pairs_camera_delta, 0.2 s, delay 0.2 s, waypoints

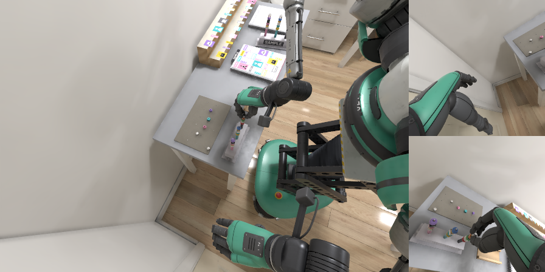R 142 -76 646, 9 40 91, -80 -51 31, 3, tips 15 37 124, 24 54 126, 6 57 125, -10 42 56, -22 42 51. L 93 237 458, 10 39 92, 97 16 -17, 96, tips 15 12 123, 21 -106 124, 4 -106 125, -13 -107 122, -28 -104 102. Base. Camera 1537, -10 -39 -92

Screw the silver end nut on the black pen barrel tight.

R: position x=+1 y=+0 z=+0 rotation rx=+1.3 ry=+4.7 rz=+9.9 grip=-3 thumb thumb_x=+1 thumb_y=+10 thumb_z=-3 index index_x=-2 index_y=-4 index_z=-1 middle middle_x=-1 middle_y=-6 middle_z=-2 ring ring_x=+0 ring_y=+0 ring_z=+0 little little_x=+0 little_y=+0 little_z=+0 | L: position x=+0 y=+0 z=+0 | base forward=+0 left=+0 turn_left=+0.0
